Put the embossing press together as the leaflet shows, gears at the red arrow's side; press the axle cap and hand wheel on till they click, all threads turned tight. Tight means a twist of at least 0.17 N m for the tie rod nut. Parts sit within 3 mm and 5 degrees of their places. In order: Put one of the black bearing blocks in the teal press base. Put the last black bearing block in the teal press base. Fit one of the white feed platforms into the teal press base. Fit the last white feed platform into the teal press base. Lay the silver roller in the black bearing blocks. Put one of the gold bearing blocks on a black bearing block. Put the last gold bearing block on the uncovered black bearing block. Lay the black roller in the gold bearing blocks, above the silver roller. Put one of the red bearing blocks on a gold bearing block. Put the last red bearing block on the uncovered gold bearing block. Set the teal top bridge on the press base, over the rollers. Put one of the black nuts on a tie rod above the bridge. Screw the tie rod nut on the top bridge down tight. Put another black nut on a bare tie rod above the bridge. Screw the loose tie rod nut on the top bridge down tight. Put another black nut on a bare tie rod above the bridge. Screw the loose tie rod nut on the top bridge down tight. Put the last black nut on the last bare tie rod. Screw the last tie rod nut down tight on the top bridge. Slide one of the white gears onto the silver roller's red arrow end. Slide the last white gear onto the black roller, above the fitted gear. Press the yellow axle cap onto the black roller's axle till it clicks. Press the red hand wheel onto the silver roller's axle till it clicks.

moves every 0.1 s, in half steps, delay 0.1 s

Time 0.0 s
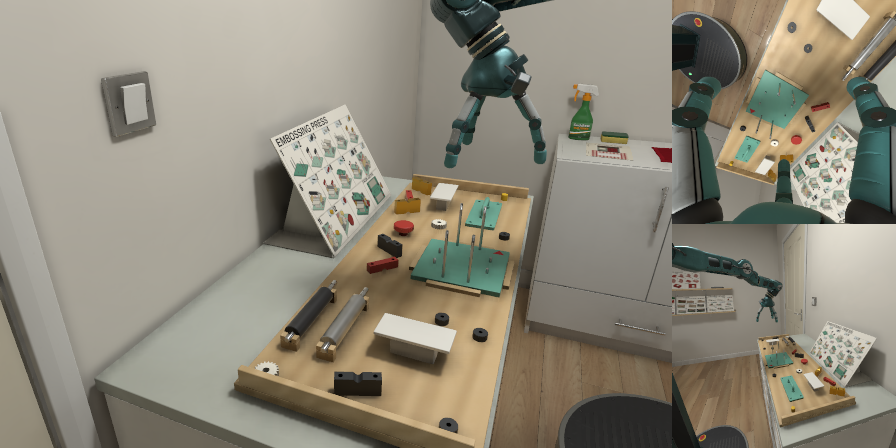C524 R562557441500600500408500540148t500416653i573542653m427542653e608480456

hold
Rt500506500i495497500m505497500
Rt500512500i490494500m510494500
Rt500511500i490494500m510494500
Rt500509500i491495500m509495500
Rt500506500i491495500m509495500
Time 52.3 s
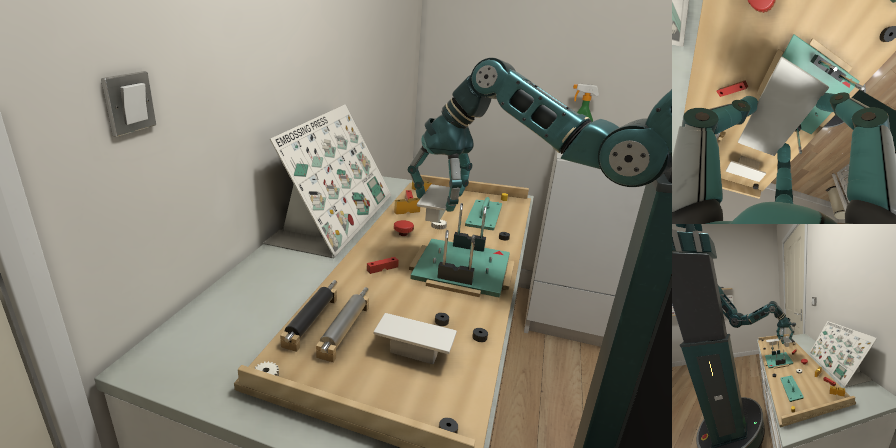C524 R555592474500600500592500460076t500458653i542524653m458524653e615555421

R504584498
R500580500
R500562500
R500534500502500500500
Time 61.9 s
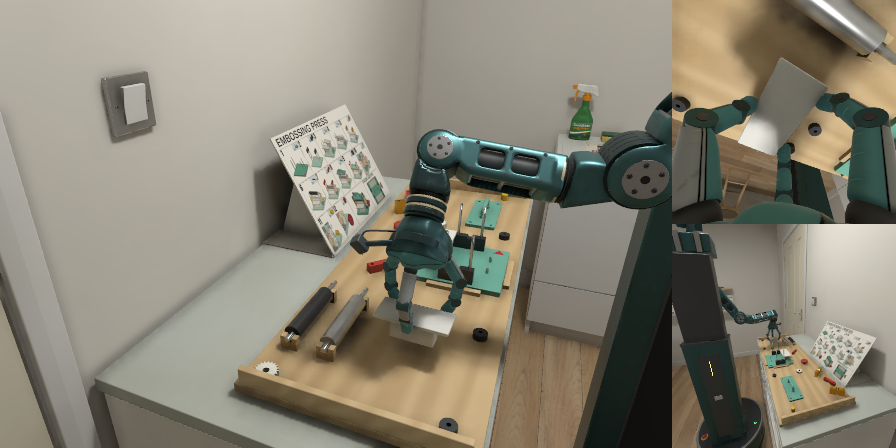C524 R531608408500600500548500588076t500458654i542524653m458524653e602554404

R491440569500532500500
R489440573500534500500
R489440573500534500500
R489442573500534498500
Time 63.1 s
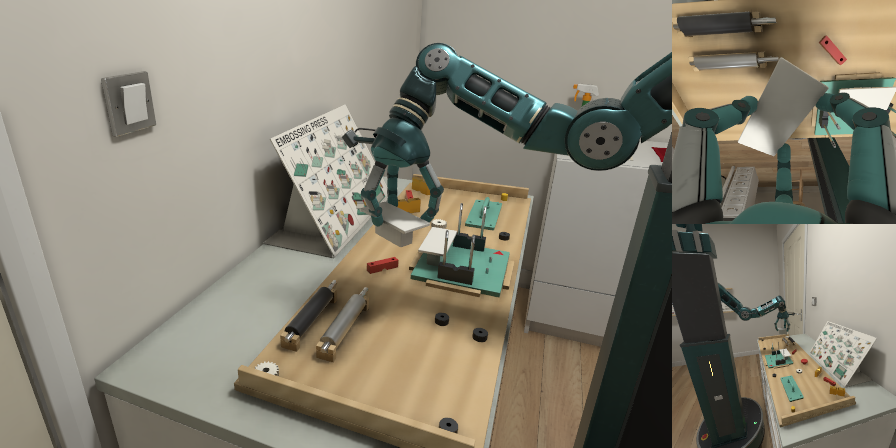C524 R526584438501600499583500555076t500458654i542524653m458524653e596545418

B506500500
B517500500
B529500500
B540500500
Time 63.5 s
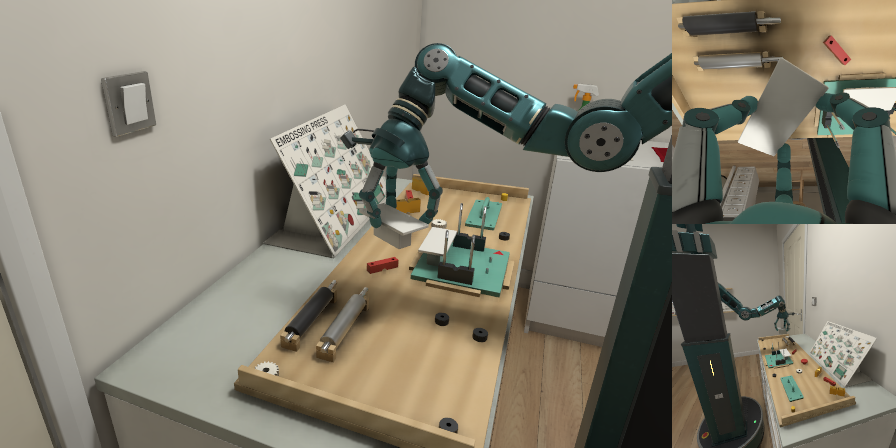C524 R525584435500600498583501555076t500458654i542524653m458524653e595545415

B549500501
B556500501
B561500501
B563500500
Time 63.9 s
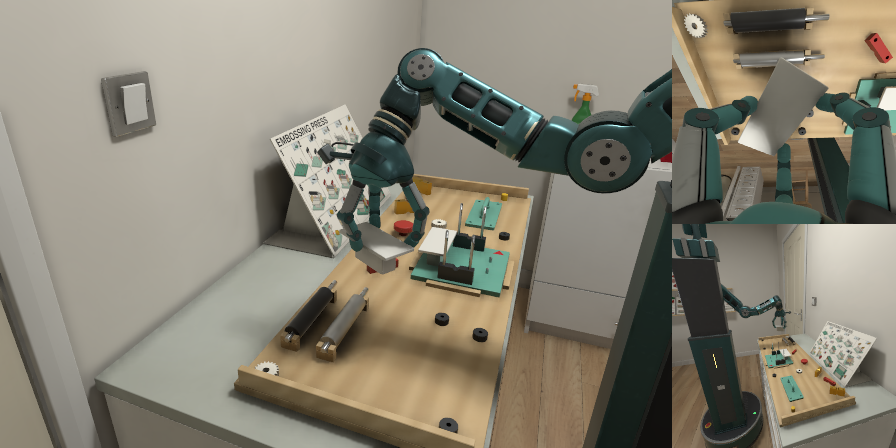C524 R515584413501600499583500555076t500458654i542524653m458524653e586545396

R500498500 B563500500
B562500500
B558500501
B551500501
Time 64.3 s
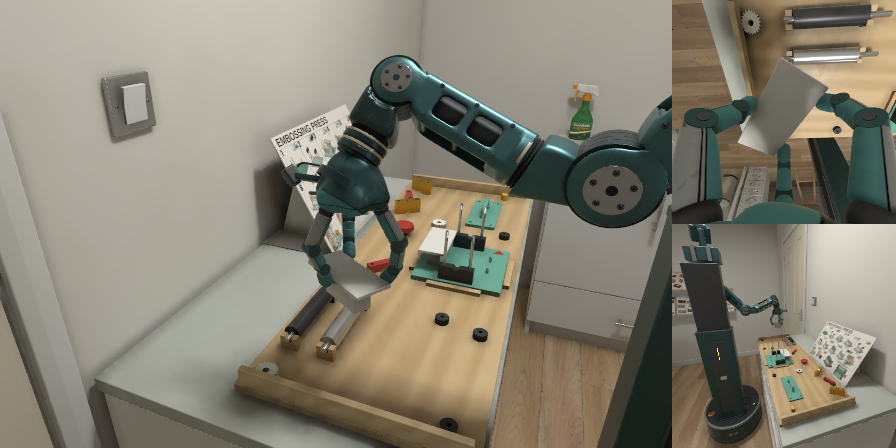C524 R503584384501600499583500555076t500458654i542524653m458524653e573545365

B542500501
B532500500
B521500500
hold
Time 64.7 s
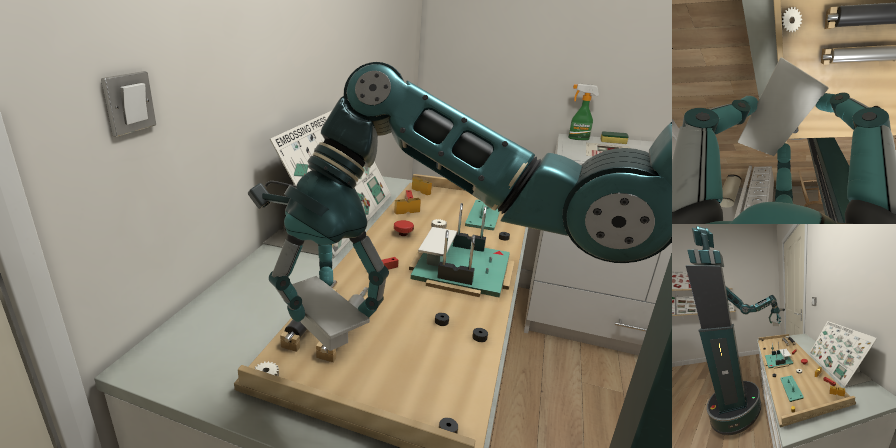C524 R497584370501600499583500556076t500458654i542524653m458524653e567545351

B501500496
B499500487
B500500477
R500500500 B500500467
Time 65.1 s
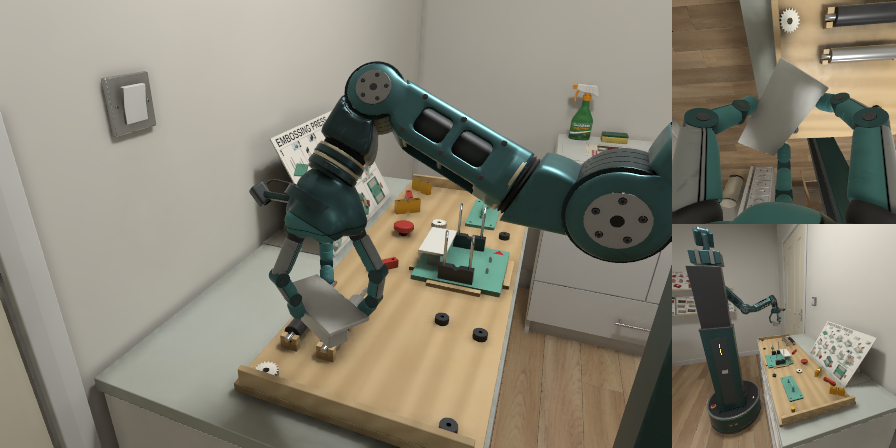C524 R498584376500600499585500553076t500458654i542524653m458524653e567545353

B500500458
R500500500 B500500450
B500500444
B500500437
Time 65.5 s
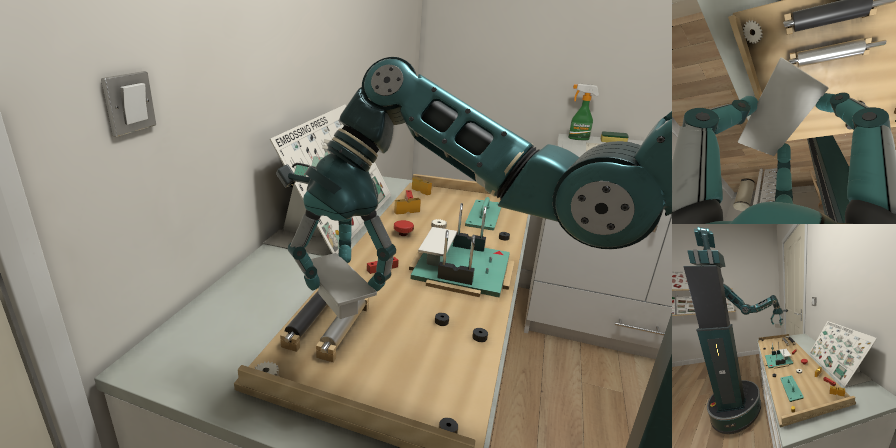C524 R504584394500600499592500539076t500458654i542524653m458524653e569545361

R502498502 B500500431
B500500427
B500500424
B500500421
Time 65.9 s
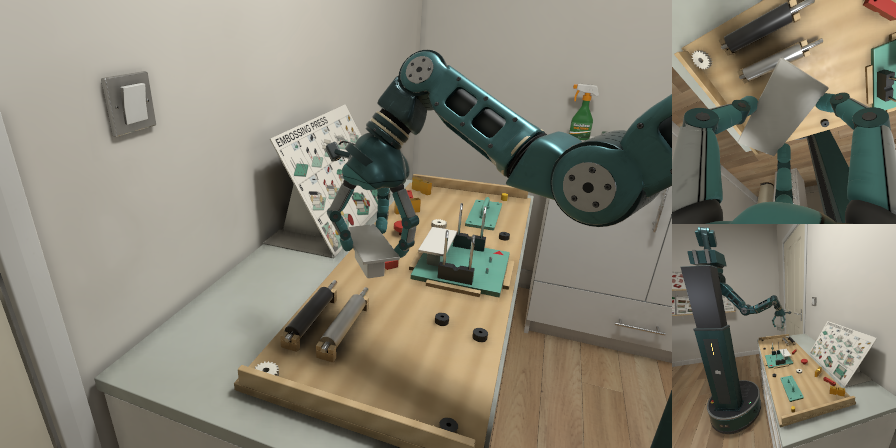C524 R519584419500600499598500518076t500458654i542524653m458524653e575545373

B500500420
B500500420
B500500422
B500500425
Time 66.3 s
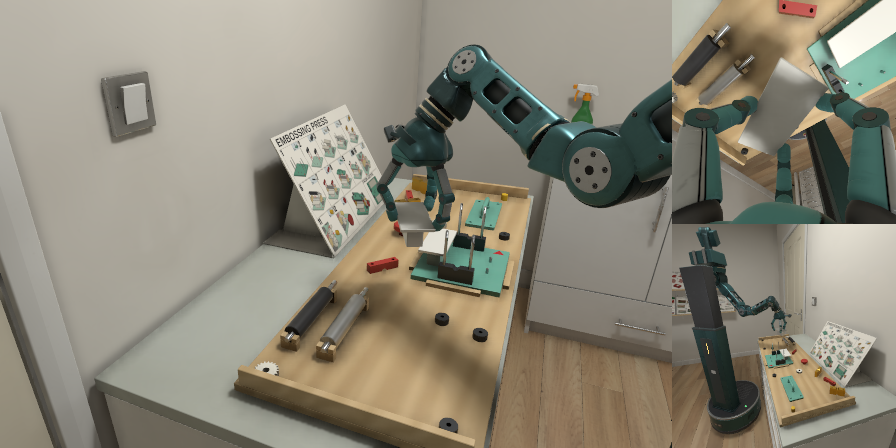C524 R541584442500600499600500494076t500458654i542524653m458524653e584545384

B500500429
B500500433
B500500439
B500500447
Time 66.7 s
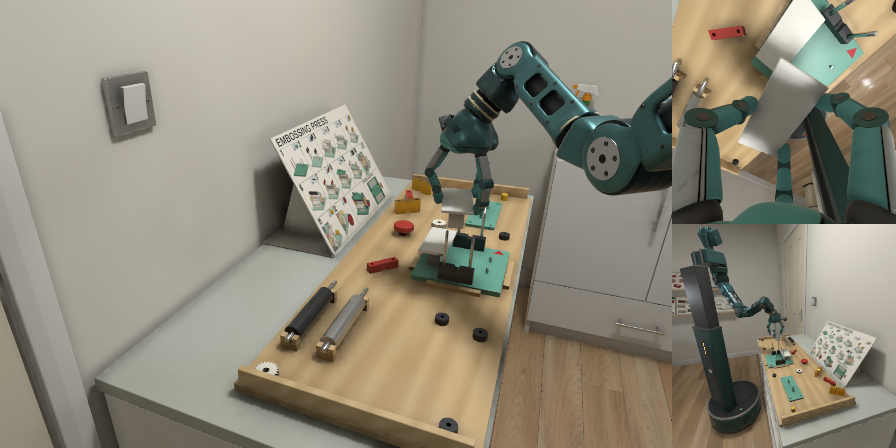C524 R564584457500600499596500473076t500458654i542524653m458524653e594545391

B500500455
B500500463
B500500472
R498500498 B500500482
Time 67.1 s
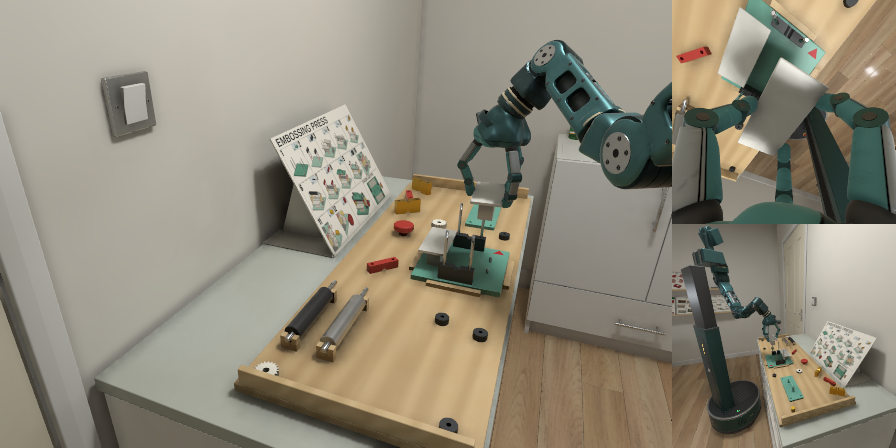C524 R578584464499600499593500462076t500458654i542524653m458524653e600545395

B500500491
R496498498
R498498500
hold
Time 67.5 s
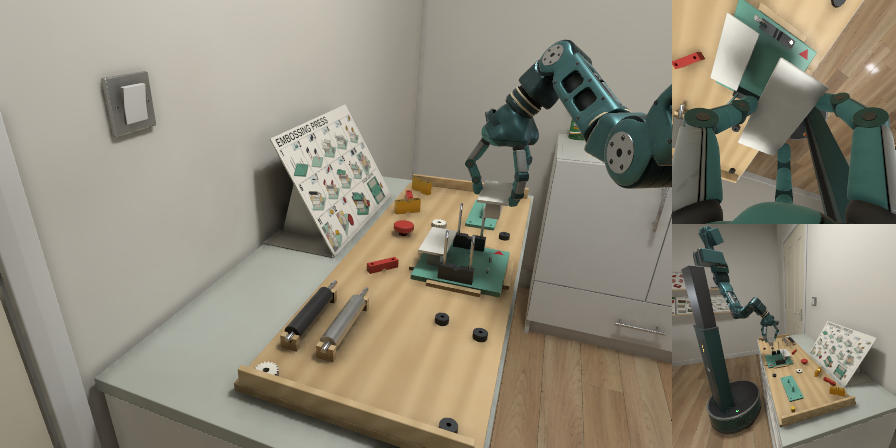C524 R579584464499600499592500461076t500458654i542524653m458524653e601545395

hold
R504526498
R508556497500502500500
R508582497
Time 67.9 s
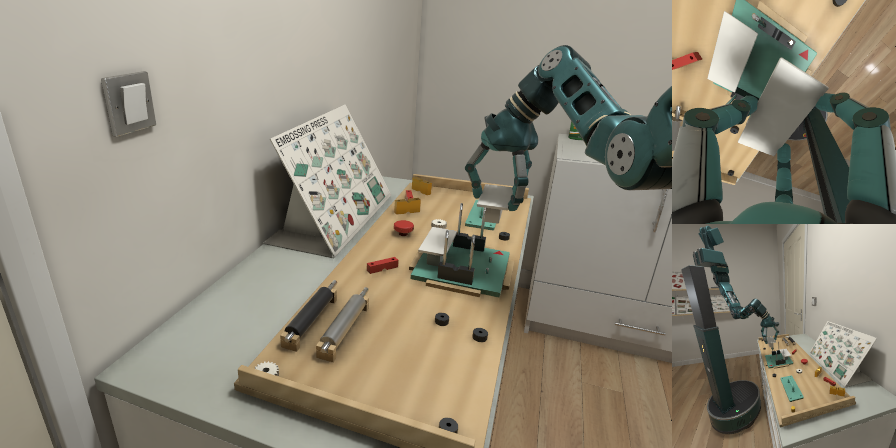C524 R580590464500600499592500460076t500458654i542524653m458524653e601547393

R504594498
R500590498
R500570500
R500536500
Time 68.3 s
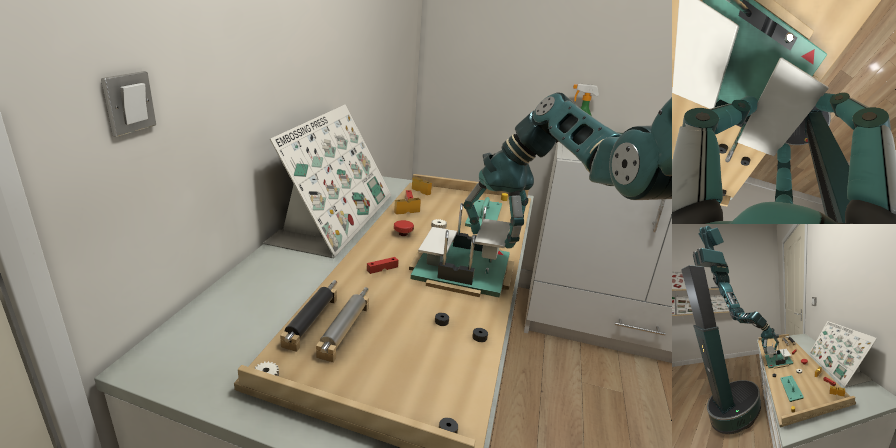C524 R581609464500600498592500460076t500458654i542524653m458524653e601548392

R500510500
hold
hold
R502504498502500502500
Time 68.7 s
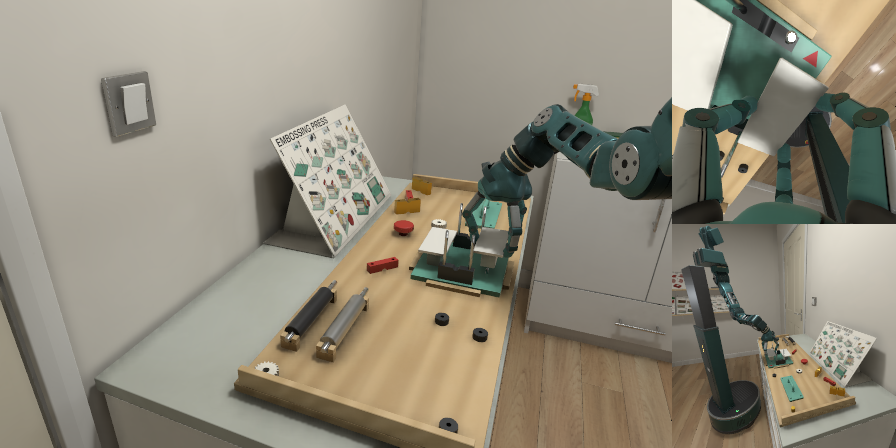C524 R581610464500600499592500460076t500458654i542524653m458524653e601548392

R502510498
R502512500
R500510500
R500508500
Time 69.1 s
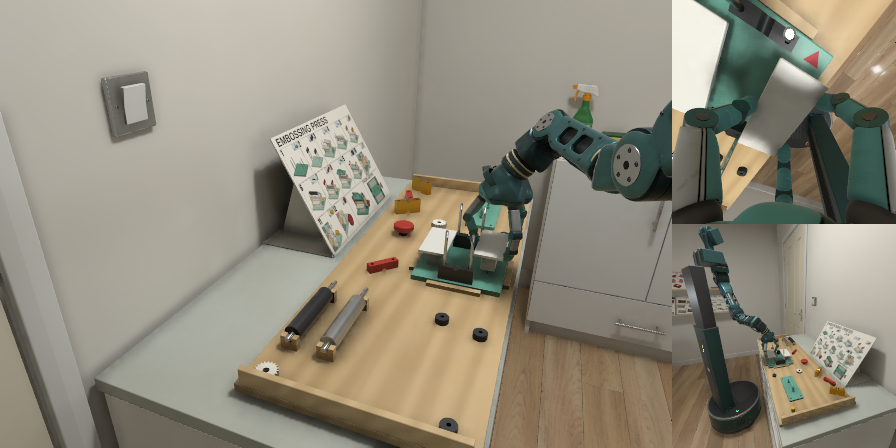C524 R581613464499600500592501460076t500458654i542524653m458524653e602548391

R500506500
hold
R500500500
hold
hold
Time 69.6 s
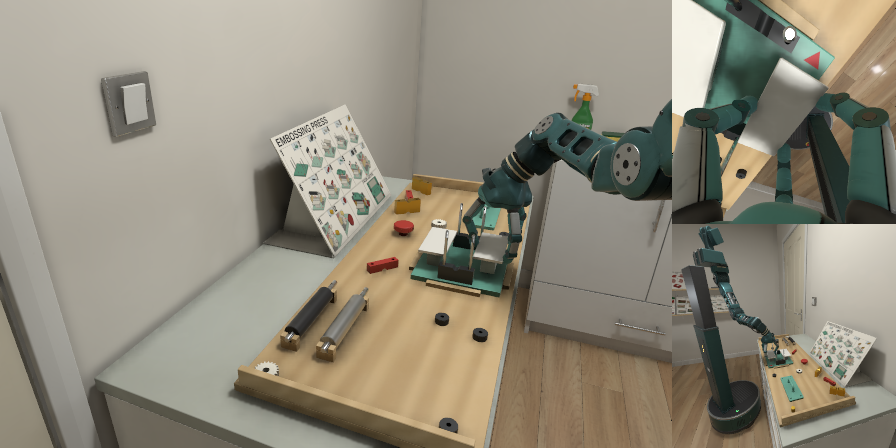C524 R581614464499600500592501460076t500458654i542524653m458524653e602548391

R500502498
R500506498
R500508500
R500508500
hold
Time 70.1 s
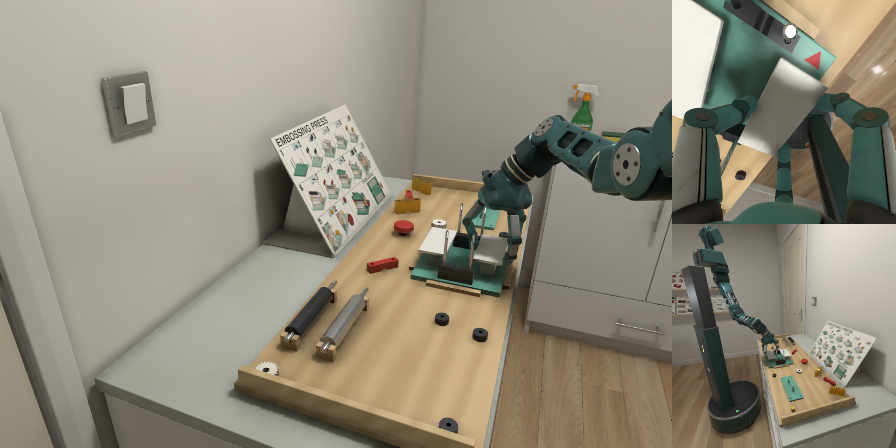C524 R581615464499600500592501460076t500458654i542524653m458524653e602548392

hold
R500502500t500504499i499499500m502499500
Rt500501500i499500500m501500500
Rt500499500i501500500m499500500
hold
Rt500500499i501501500m498501500
Rt500499500i502501500m498501500
Rt500494499i505503500m495503500
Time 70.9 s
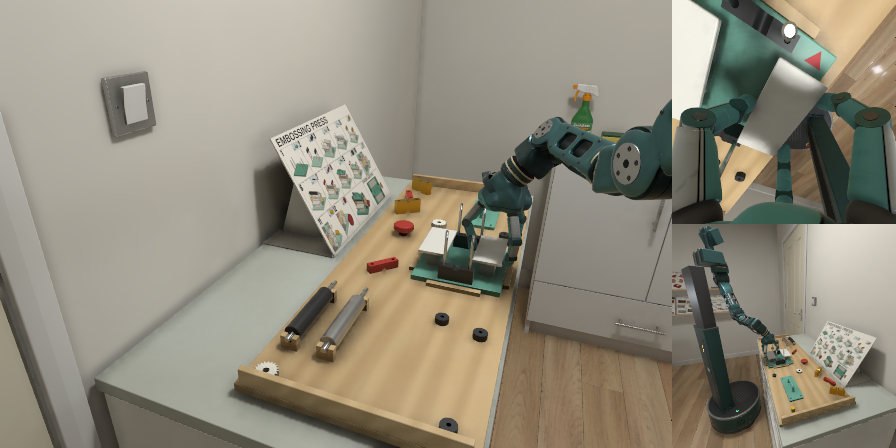C524 R581615464499600500592501460081t500454653i543525653m456525653e602548392

Rt500485499i511506500m489506500
Rt500488499
Rt500494500i504503500m495503500
Ri499499500m501499500
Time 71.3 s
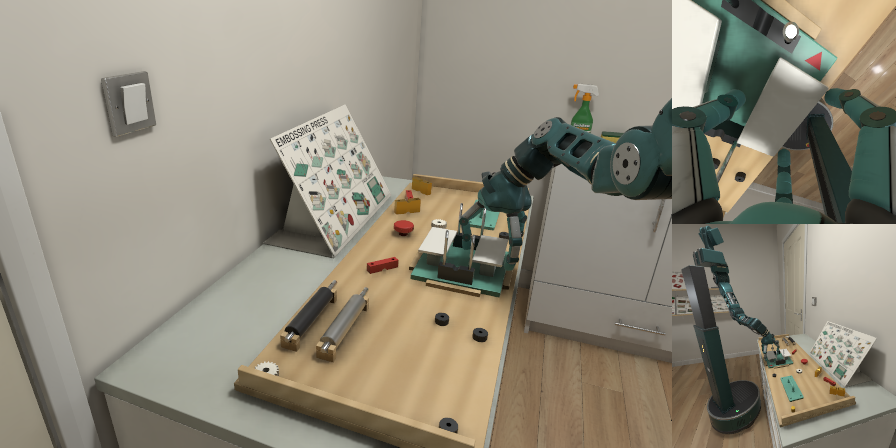C524 R581616464499600500592501460104t500442653i553531653m447531653e602548392

Rt500501500i496498500m504498500
R500498500m504498500
R498484500
R498472498
R498480498
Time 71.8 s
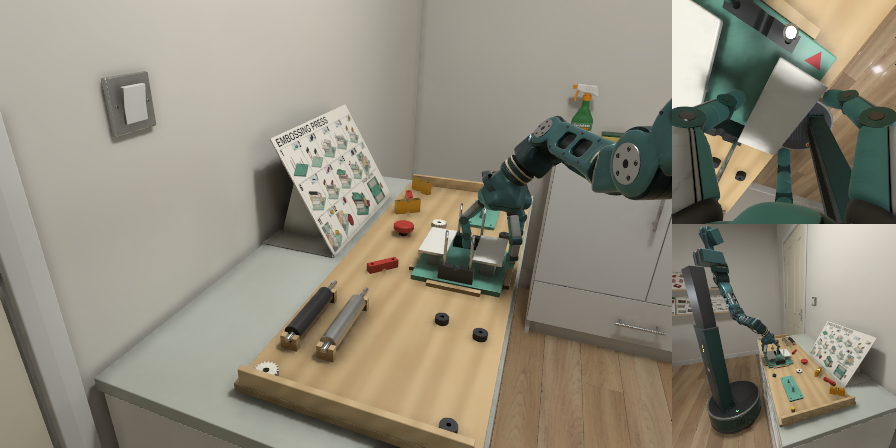C524 R581613464498600500592501460098t500443653i550529653m450529653e602548391

R500494498
hold
hold
R483472490t500496500i504502500m496502500
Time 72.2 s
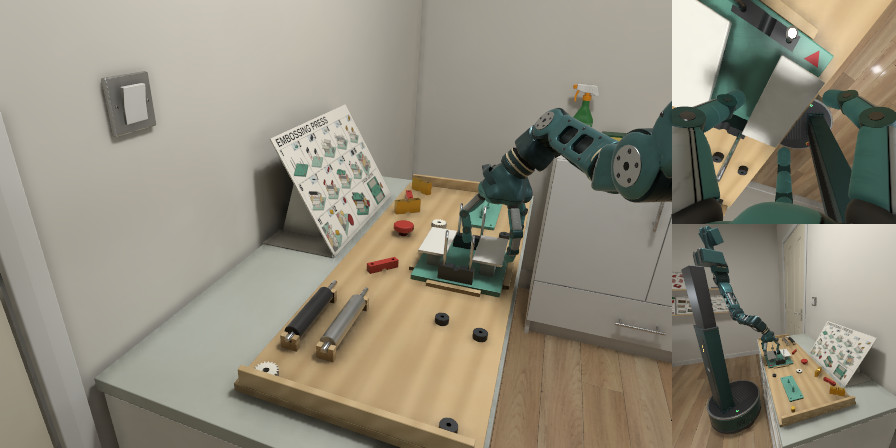C524 R581611464499600500592501460098t500443653i550529653m450529653e602548391

R462444482t500490500i509505500m491505500
R444434472t500485500i513508500m487508500
R431438465500500500500t500486500i515509500m485509500
R423452460t500483500i516509500m484509500
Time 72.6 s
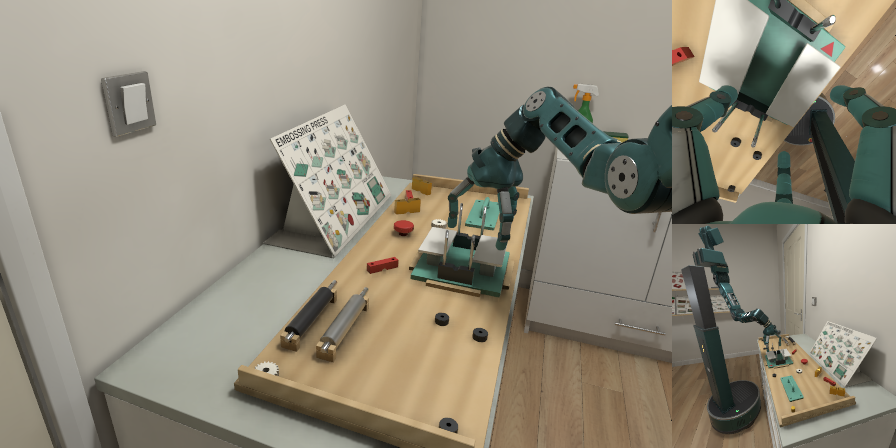C524 R569598458499600500592501460126t500429653i562536653m438536653e597551386

R417466460t500489500i511506499m489506499
R412482457t500492499
R408494455t500496500
R406500453t500498500
